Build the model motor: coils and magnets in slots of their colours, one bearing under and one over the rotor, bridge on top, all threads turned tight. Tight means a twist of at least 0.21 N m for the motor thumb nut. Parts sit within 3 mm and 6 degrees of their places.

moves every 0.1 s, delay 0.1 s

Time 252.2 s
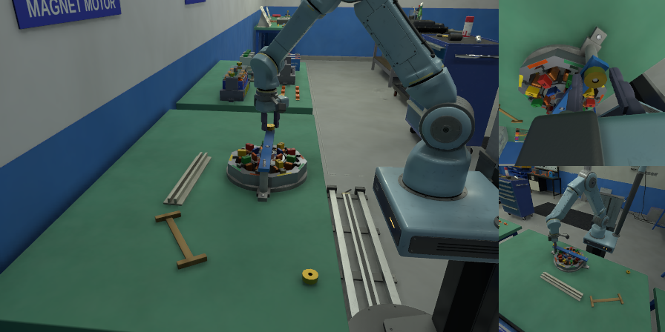C525 R512602531501600500572499569037e563494500

R508500497500442500500
R509500499500442500500
R509500501500443500500
R508500503500443500500
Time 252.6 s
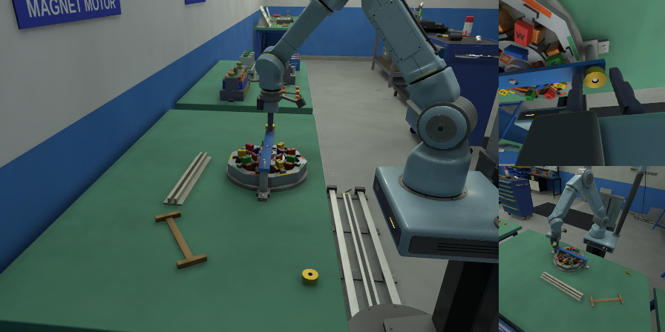C525 R516602530500600500492500600037e569493506

R508500504499443500500
R507500506499444500500
R505500507500446500500
R503500508500446500500
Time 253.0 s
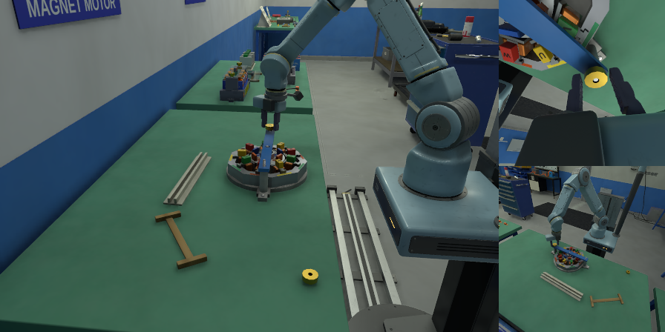C525 R519601532500600500419500559037e575493514

R501500508500446500500
R500500509500447500500
R498501506500456500500
R496500503500469500463
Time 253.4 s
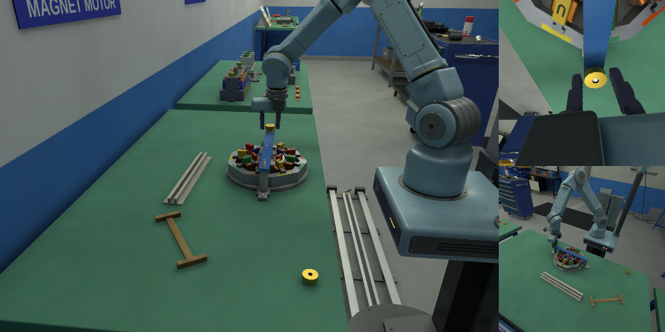C525 R520601535501600500402501481037e580496522

R496500501500482500500
hold
R500500500499499500500
hold
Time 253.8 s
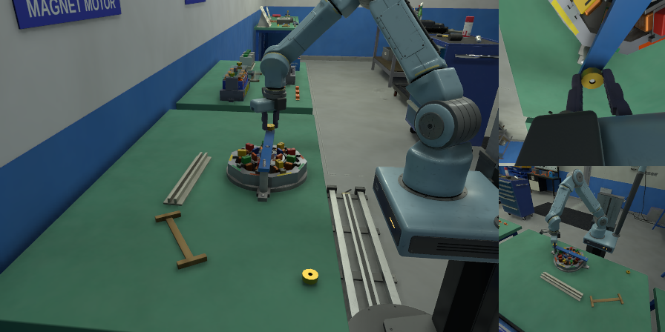C525 R519601536500600501412500452028e580498525

hold
R501500501500501500500
R502500499500511500500
R502500498500525500500
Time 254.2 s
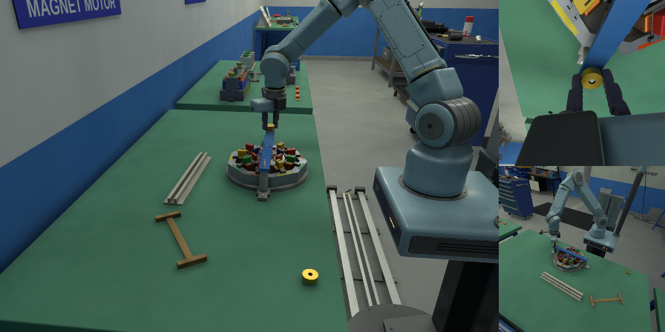C525 R519601536500600500412500452027e581498525

R502500496500538500500
R501500495500548500500
R500500494500554500500
R499500494500557500500
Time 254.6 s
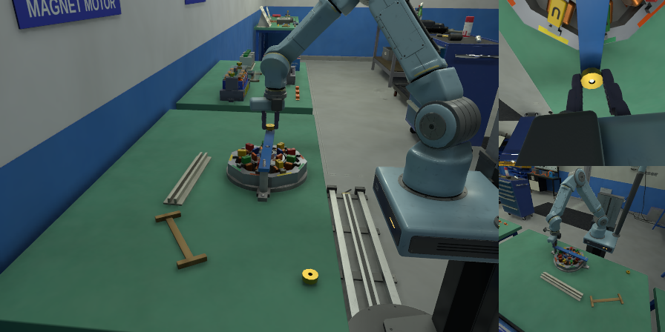C525 R519602534500600500400500502027e578495520

R498500494500556500500
R497500495500558500500
R496500496500557499500e489498484
R495500497500557499500
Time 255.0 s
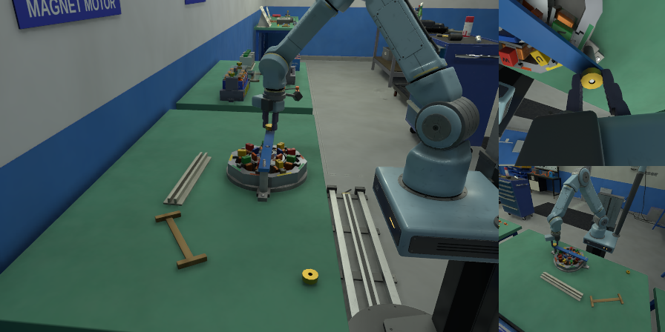C525 R518602532500600500436500577027e573493512

R495500498500557500500
R494500499500557499500
R495500500500548499500
R497500500500531500500
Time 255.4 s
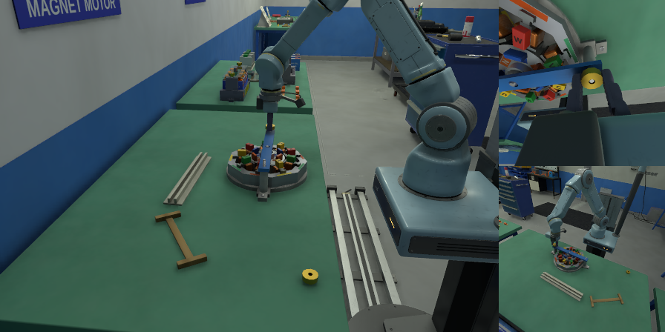C525 R515602531500600500517500598027e568493505

R499500500500522500500
R499500500500519499500
R499500500500519500500
R499500500500519500500
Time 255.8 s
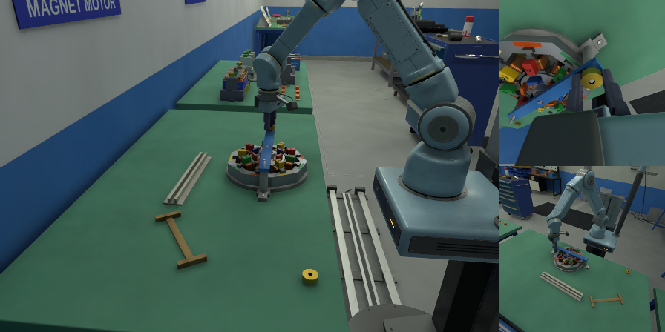C525 R514602532500600500551500586027e565494502

R498500501500529499500
R497500503500544500500
R497500505500553500500
R498500506499555500500
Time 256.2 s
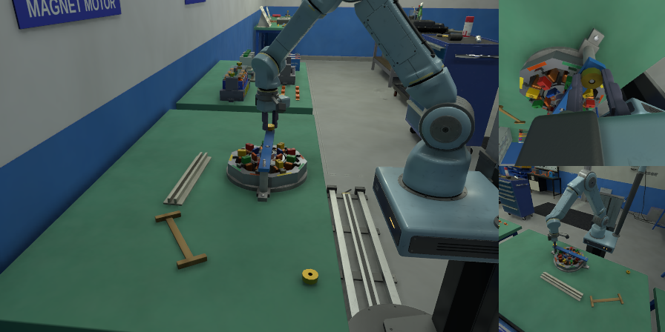C525 R513602533500600501587499550027e562494498

R500500506500556500500
R501500506500557500500
R502500506500556500500
R503500505500555500500
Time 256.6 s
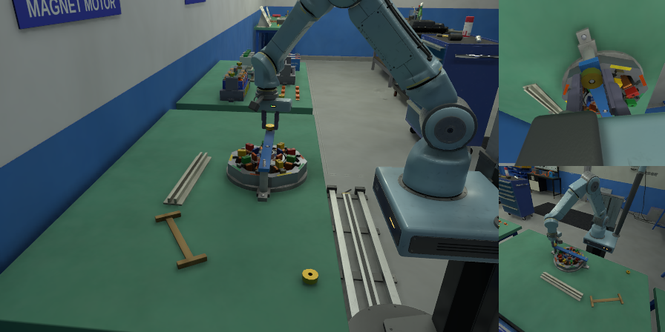C525 R513602536501600500594499467027e556496492

R504500505500557500500
R505500504500557500500e490505486
R506500502500556500500
R506500501500557500500
